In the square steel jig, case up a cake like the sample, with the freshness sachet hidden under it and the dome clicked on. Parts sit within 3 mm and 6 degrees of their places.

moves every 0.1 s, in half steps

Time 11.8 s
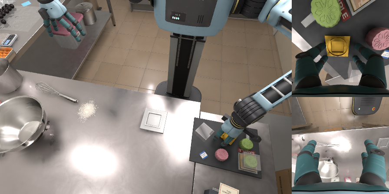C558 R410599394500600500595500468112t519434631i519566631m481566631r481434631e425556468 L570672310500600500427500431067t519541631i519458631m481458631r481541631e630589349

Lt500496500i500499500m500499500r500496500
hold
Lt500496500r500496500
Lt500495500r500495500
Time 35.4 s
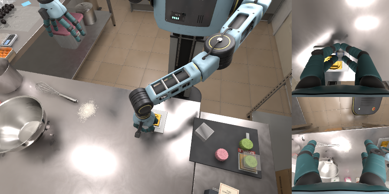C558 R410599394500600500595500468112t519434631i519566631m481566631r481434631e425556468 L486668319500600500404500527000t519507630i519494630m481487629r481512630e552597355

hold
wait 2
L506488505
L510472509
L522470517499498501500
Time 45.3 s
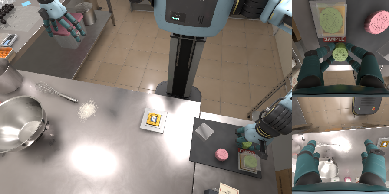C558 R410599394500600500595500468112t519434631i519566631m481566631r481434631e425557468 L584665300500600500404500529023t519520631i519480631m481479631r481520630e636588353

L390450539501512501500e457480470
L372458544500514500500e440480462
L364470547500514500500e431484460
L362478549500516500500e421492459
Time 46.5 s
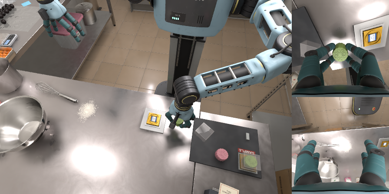C558 R409599394500600500595500468112t519434631i519566631m481566631r481434631e425557468 L518657322500600500415500552023t519519630i519480631m481479631r481520630e594585339

L364512547500516503500
L372520544499514501500
L397528537499512501500
L428534527
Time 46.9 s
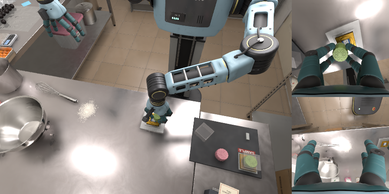C558 R409599394500600500595500468112t519434631i519566631m481566631r481434631e425556468 L498660329501600501419500559023t519519630i519480631m481480631r481520630e573589343

L463526515
hold
hold
L503500500499502501500
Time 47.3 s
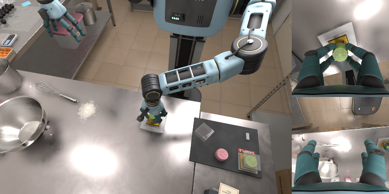C558 R410599394500600500595500468112t519434631i519566631m481566631r481434631e425556468 L495663330500600500420500559023t519519630i519480631m481480631r481520630e568591345

hold
hold
hold
hold
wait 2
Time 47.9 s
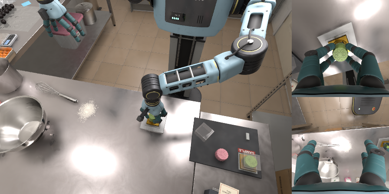C558 R410599394500600500595500468112t519434631i519566631m481566631r481434631e425556468 L495663330500600500420500560023t519519630i519480631m481480631r481520630e568591345

L504498501
L507498501
hold
hold
hold
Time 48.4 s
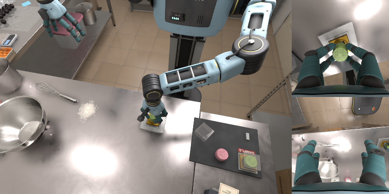C558 R410599394500600500595500468112t519434631i519566631m481566631r481434631e425556468 L495663330500600500420500560023t519519630i519480631m481480631r481520630e569591344

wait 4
L499508501500498500500
L497516500500496500500
L496520502
L499520501
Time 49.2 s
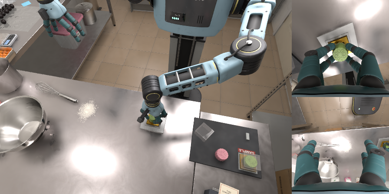C558 R410599394500600500595500468112t519434631i519566631m481566631r481434631e425556468 L495665329500600500419500559023t519519630i519480631m481480631r481520630e568593345

hold
hold
hold
L503500503
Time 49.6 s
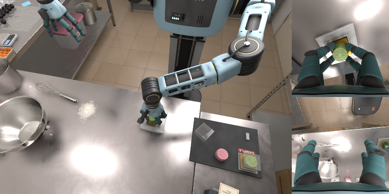C558 R410599394500600500595500468112t519434631i519566631m481566631r481434631e425556468 L494667329500600500419500559023t519519630i519480631m481480631r481520630e567593345

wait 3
Lt500498500i500503499m500503499r500497499
Lt500499500i500501500m500501500r500499500
Lt500501500i500499500m500499500r500501500
Lt500503500i500497500m500497500r500503500
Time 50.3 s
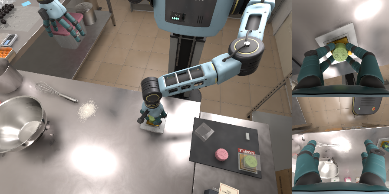C558 R410599394500600500595500468112t519434631i519566631m481566631r481434631e425556468 L494667330500600500419500559024t519520631i519480631m481479631r481520631e567593345

Lt500505500i500495500m500495500r500505500
L503496500t500506500i500493500m500494500r500506500
L504480501i500495500m500496500
L508462500
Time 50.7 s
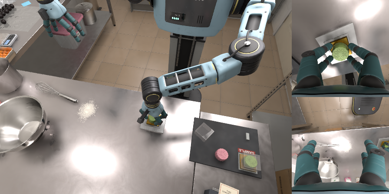C558 R410599394500600500595500468112t519434631i519566631m481566631r481434631e425556468 L494667329500600500419500559036t519526631i519474631m481474631r481526631e568593345

L535446491499504501500
L568442481500508500500t500506500i500494500m500494500r500506500
L602450470500512500500t500514500i500486500m500486500r500514500
L623464465501514499500
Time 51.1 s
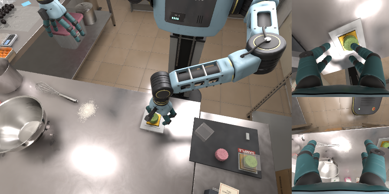C558 R409599394501600500595500468112t519434631i519566631m481566631r481434631e425557468 L502658327499600500421500561047t519532631i519469631m481469631r481531631e577588341

L632478460500516500500t500509500e615474482
L636488458501516499500
L636496458501516499500
L638504460501516499500
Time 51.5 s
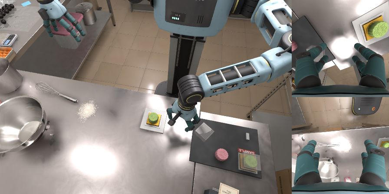C558 R410599394501600500595500468112t519434631i519566631m481566631r481434631e425557468 L526655319499600500427500569065t519541631i519460631m481460631r481540631e597584339

L634512461501516499500
L628520462501516499500
L605530470501512499500
L575534479500510497500
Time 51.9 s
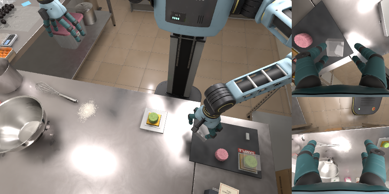C558 R410599394500600500595500468112t519434631i519566631m481566631r481434631e425557468 L545659313499600500433499575065t519541631i519459631m481460631r481541631e613585342

L542526489
L520514496
L507506501500500500500
hold
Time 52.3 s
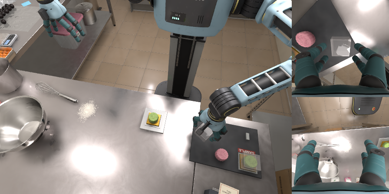C558 R410599394500600500595500468112t519434631i519566631m481566631r481434631e425557468 L549662312500600500435500576065t519541631i519459631m481460631r481541631e616587343

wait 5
L500498500
hold
hold
hold
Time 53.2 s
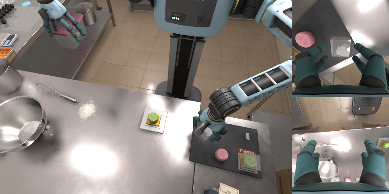C558 R410599394500600500595500468112t519434631i519566631m481566631r481434631e425557468 L548662312500600500435500576065t519541631i519459631m481460631r481541631e616587343

L500518503
L499534501
L499544501
L501540501
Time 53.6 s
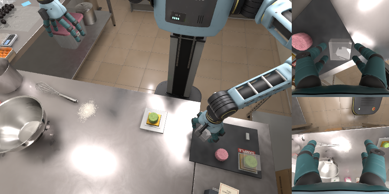C558 R410599394500600500595500468112t519434631i519566631m481566631r481434631e425557468 L548666312500600500435500576065t519541631i519459631m481460631r481541631e615589342

L503528503
hold
hold
Lt500495500i500505500m500505500r500495500
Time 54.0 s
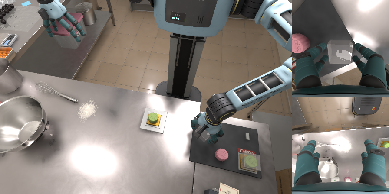C558 R410599394500600500595500468112t519434631i519566631m481566631r481434631e425557468 L548669312500600500435500576065t519541631i519459631m481460631r481541631e615590342

hold
Lt500495500i500505500m500505500r500495500
Lt500495500i500505500m500505500r500495500
Lt500495500i500505500m500505500r500495500
Lt500495500i500505500m500505500r500495500
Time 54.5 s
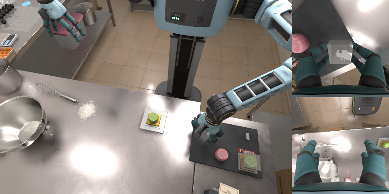C558 R410599394500600500595500468112t519434631i519566631m481566631r481434631e425557468 L548669312500600500435500576053t519534631i519465631m481465631r481535631e615590342

Lt500499500i500503500m500503500r500498500
Lt500496499i500508499m500508499r500493499
Lt500493499i500512499m500512499r500489499
Lm500511499
hold
Li500509498
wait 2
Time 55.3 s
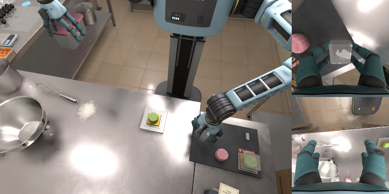C558 R410599394500600500595500468112t519434631i519566631m481566631r481434631e425557468 L548669312500600500435500576046t519532631i519469631m481469631r481532631e615590342

L500480500
L495458503499498499500
L471432512499490499500
L443420522500482500500
